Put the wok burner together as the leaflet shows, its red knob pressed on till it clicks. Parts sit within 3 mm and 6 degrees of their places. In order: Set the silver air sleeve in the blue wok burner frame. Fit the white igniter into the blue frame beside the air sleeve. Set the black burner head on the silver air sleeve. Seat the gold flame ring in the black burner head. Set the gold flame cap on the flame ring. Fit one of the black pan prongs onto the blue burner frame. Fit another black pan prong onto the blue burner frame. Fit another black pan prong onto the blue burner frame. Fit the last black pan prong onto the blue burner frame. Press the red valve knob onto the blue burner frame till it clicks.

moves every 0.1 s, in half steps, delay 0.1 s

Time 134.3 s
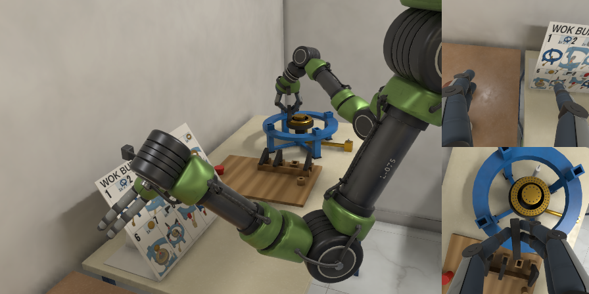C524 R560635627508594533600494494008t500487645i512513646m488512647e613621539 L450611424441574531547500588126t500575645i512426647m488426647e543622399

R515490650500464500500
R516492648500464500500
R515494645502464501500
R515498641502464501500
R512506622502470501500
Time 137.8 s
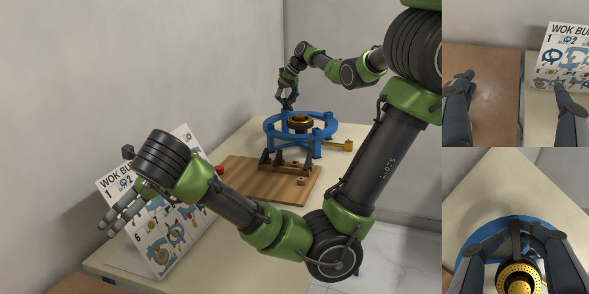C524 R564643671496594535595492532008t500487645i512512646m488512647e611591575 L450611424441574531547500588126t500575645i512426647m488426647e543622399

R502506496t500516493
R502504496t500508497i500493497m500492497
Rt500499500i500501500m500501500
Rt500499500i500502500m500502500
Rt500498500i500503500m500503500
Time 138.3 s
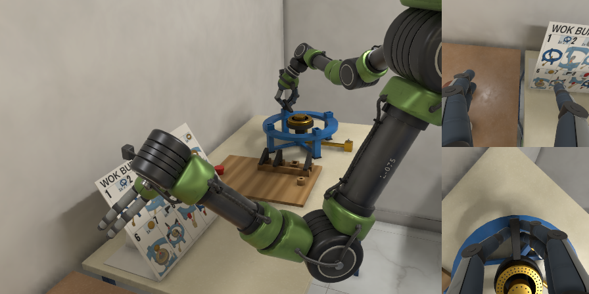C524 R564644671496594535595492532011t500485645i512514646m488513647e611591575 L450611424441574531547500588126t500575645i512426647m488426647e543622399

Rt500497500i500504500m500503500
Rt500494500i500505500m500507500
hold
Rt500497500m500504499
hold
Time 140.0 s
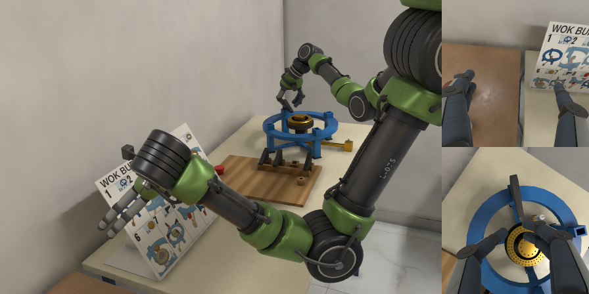C524 R565639648501592540599492514024t500479645i512520647m488520646e614614553 L450611424441574531547500588126t500575645i512426647m488426647e543622399

R509530346510536502500
R509534346508534502500
R511534347509534500500
R510536348509534500500
R510536348509534500500
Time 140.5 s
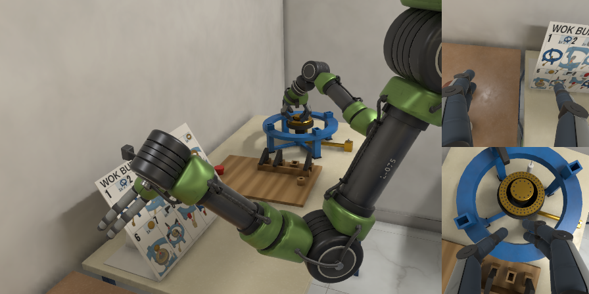C524 R567645616511589545599493489024t500479645i512520647m488520646e623629520 L450611424441574531547500588126t500575645i512426647m488426647e543622399

R510536348509534500500
R511536351509534500500
R510534357510532498500
R509530374507528499500
R509524399507524499500
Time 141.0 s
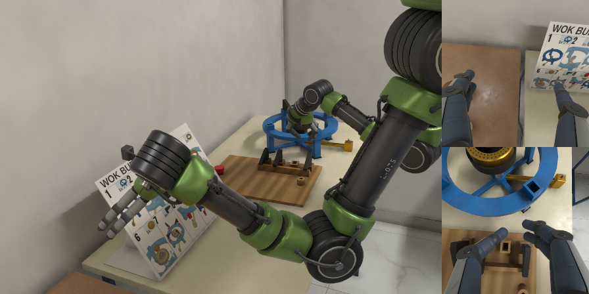C524 R568651591521586546595494469024t500479645i512520647m488520646e633632504 L450611424441574531547500588126t500575645i512426647m488426647e543622399

R506516434
hold
hold
hold
hold
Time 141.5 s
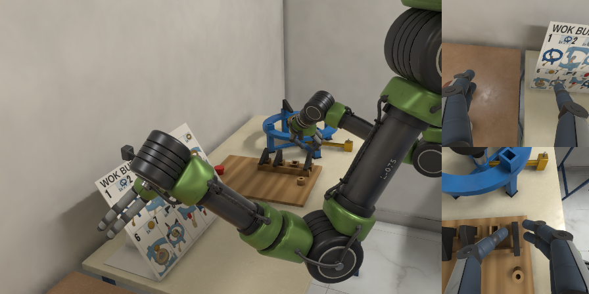C524 R569655578526584547591495459024t500479645i512520647m488520646e640632499 L450611424441574531547500588126t500575645i512426647m488426647e543622399

hold
hold
hold
R504502502
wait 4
R503522499
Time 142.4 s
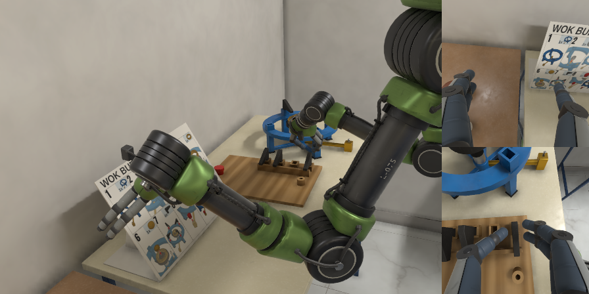C524 R569655578526584547591495459024t500479645i512520647m488520646e640632499 L450611424441574531547500588126t500575645i512426647m488426647e543622399

R503542499
R504556500
R503556499
R503546499
R503534499
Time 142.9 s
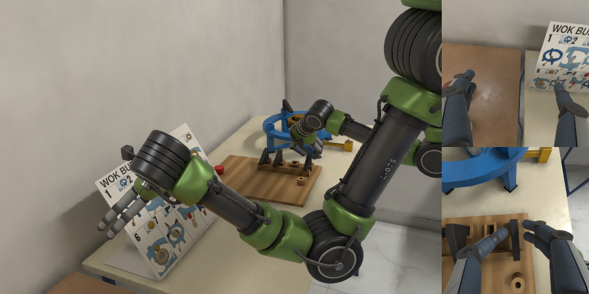C524 R570663578526584547591494459024t500479645i512520647m488520646e641632498 L450611424441574531547500588126t500575645i512426647m488426647e543622399

R503522499
hold
hold
Rt500504500i500496500m500497500
Rt500505500i500495500m500496500
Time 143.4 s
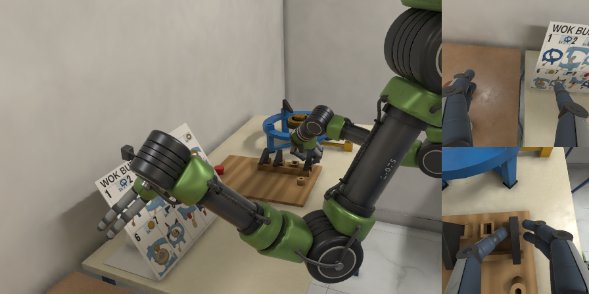C524 R570666578526584547591495459024t500479645i512520647m488520646e642632497 L450611424441574531547500588126t500575645i512426647m488426647e543622399

Ri500495500m500496500
Rt500505500i500495500m500496500
Rt500502500i500495500m500496500
Rt500499500i500495500m500496500
Ri500500499m500496501
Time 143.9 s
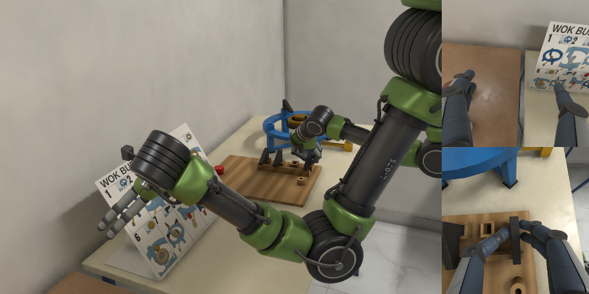C524 R570667578526584547591495459013t500484646i512513647m488514646e642632497 L450611424441574531547500588126t500575645i512426647m488426647e543622399

Ri500501500m500496501
Rm500495500
Rt500503499i500498500m500497499
Rt500511496i500492497m500493496
Rt500518492i500486494m500488494
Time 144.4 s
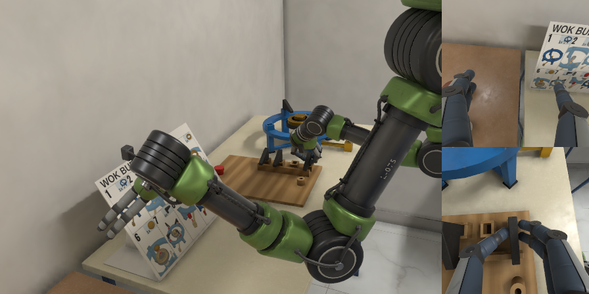C524 R570667577526584547591495459012t500483645i512513647m488511647e642632497 L450611424441574531547500588126t500575645i512426647m488426647e543622399

R502498501t500519491i500486493m500486493
Rt500518492i500486494
hold
Rt500517493
hold
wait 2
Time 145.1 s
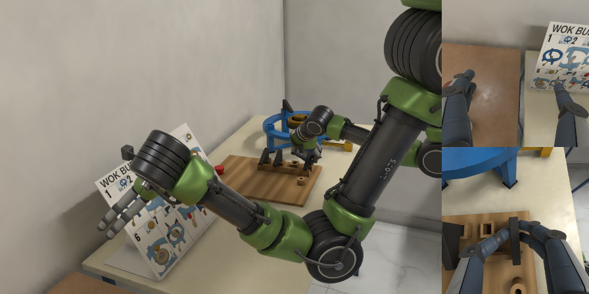C524 R570667578526584547591495459008t500485644i512511646m488510646e642632497 L450611424441574531547500588126t500575645i512426647m488426647e543622399

hold
hold
R500496500
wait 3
R503480499
R503460499500498500500
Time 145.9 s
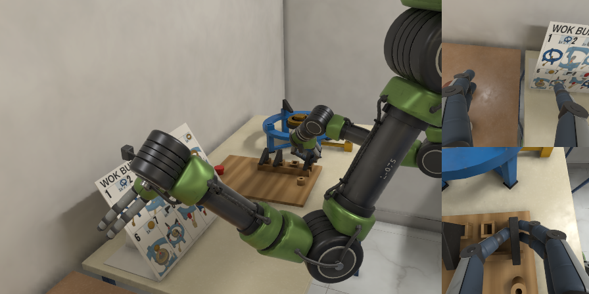C524 R569666578526584547591494459008t500485644i512511646m488510646e642632497 L450611424441574531547500588126t500575645i512426647m488426647e543622399

R496440498499496502500
R486430496499488502500
R458424492500468500500
R429424487500446500500
R397432484500426500500
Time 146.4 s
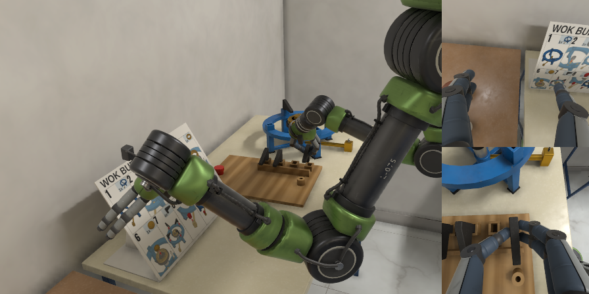C524 R568657577523585548593495464008t500485644i512511646m488510646e640632498 L450611424441574531547500588126t500575645i512426647m488426647e543622399

R379440482498412499500
R368448481500402500500
R362456481500398500500
R359462482500394500500
R357464481499394502500
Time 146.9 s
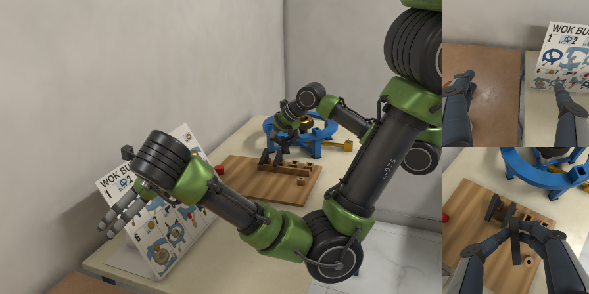C524 R545646574497585553598493517008t500485644i512511646m488510646e631632504 L450611424441574531547500588126t500575645i512426647m488426647e543622399

R357468481499394502500
R354468482499394502500
R356470482500392500500
R354470483498392499500
R354472483498392499500
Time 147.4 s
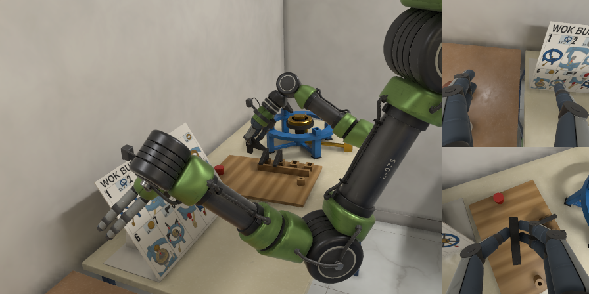C524 R517641570464585539565493575008t500485644i512511646m488510646e613628517 L450611424441574531547500588126t500575645i512426647m488426647e543622399

R354470483498394499500
R355470484499394502500
R360470484499398502500
R379472486499410502500
R403474486499428502500
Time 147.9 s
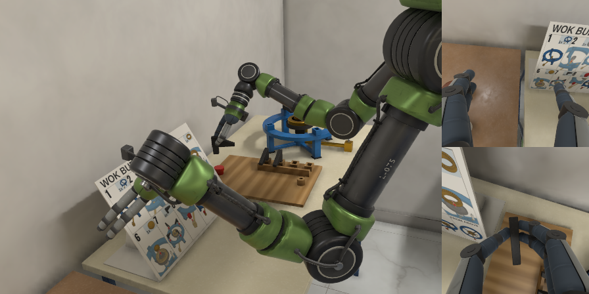C524 R488637567448585508502492600008t500485644i512511646m488510646e587612534 L450611424441574531547500588126t500575645i512426647m488426647e543622399

R439482490500452500500
R470488493
hold
R501494498
hold
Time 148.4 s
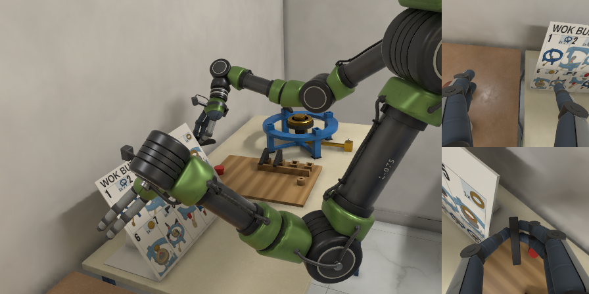C524 R475634565449585490470493595008t500485644i512511646m488510646e572595541 L450611424441574531547500588126t500575645i512426647m488426647e543623399

hold
hold
B498495500
B496486500
B492476500
B489466500
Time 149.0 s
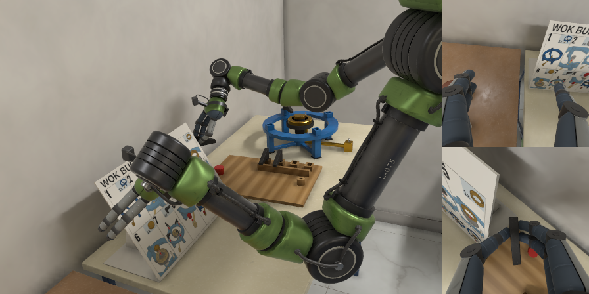C524 R476634566449586491470492595008t500485644i512511646m488510646e574595543 L451612425441574532547500588126t500575645i512426647m488426647e545622400

B486457500
B484448500
B482442500
B480437500
B479434501
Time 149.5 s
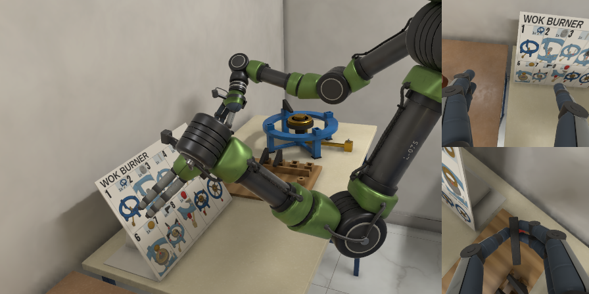C524 R496634586449585490470493595008t500485644i512511646m488510646e595595564 L471611445441574531547500588126t500575645i512426647m488426647e567623422

B479432501
B479431500
B479431500
B479434500
B480438500
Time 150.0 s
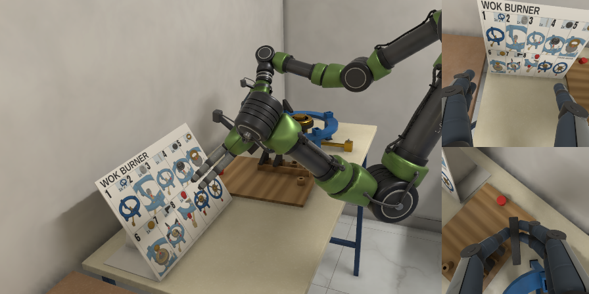C524 R519634608449585490470493595008t500485644i512511646m488510646e616595585 L494611468441574531547500588126t500575645i512426647m488426647e587622443

B482444500
B484450501
R500496496500500500500 B487459501
B490468500
B493478499
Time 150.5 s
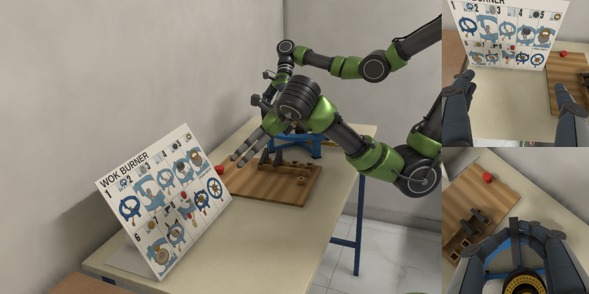C524 R542634630449585490469493595008t500485644i512511646m488510646e639594608 L517611489440574531546501589126t500575645i512426647m488426647e610622465

B496487500
hold
hold
hold
hold
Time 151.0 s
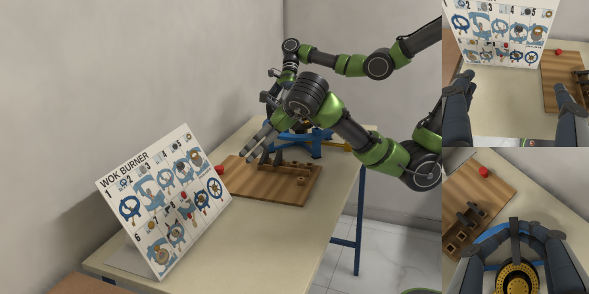C524 R544634633449585490469493595008t500485644i512511646m488510646e641594610 L520611493441574531546500589126t500575645i512426647m488426647e613622467

hold
hold
hold
hold
hold
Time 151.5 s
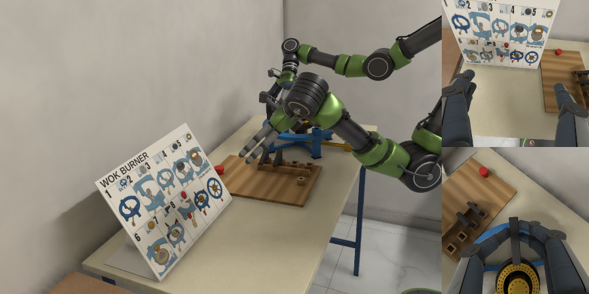C524 R545634633449585490470493595008t500485644i512511646m488510646e641594610 L520611492441574531547500589126t500575645i512426647m488426647e613623467

hold
R503502499
R503506497
R503510497
R503512497
